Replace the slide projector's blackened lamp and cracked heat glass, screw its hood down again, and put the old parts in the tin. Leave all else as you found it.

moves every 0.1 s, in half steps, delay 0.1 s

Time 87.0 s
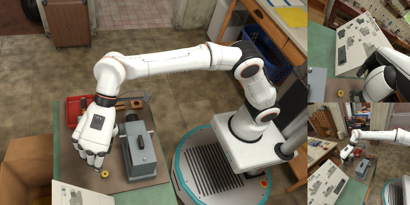C552 R480686330499600494474494404026t521534677i522599678m508561605r486557594l470555585e586622391

R501564503
R503546503
R502532501
R502514501
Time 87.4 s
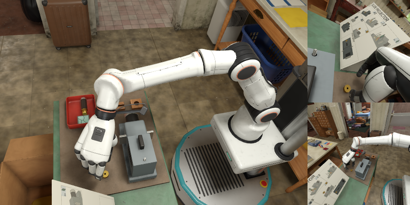C552 R480701330499600493475493403026t521534677i522599678m508561605r486557594l470555585e584623391

hold
hold
hold
R502512501t500503500i500496500
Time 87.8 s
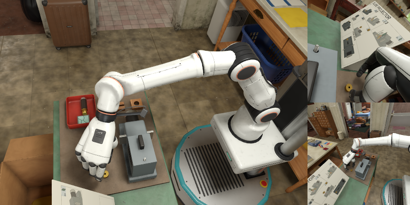C552 R480703330498600493475493403026t521534677i522599678m508561605r486557594l470555585e584623390

R503526503t500505500i500493500
R503536503t500505500
R503534503t500504500i500493499
R504532501t500504500i500493499
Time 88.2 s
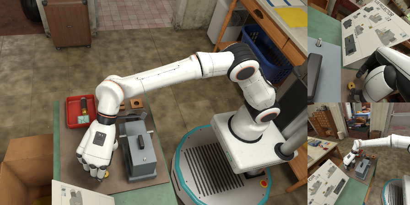C552 R480708330498600493475493403018t522538677i522594679m508561605r486557594l470555585e583623390

R502526501t500504500i500494500
R502518501t500504500i500496500
R501512503t500504500i501495500
Rt499504500i500499500
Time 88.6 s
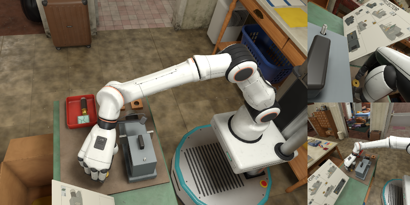C552 R480714330498600493475493403010t522543677i522587678m508561605r486557594l470555585e582624390

R501502503t499501499i500498499
Rt500504499i500493498m500500499r500500498l500500499
Rt501508498i501489497m501500495r500500496l500500496
R502496501t501511497i501488496r500500496l501501496
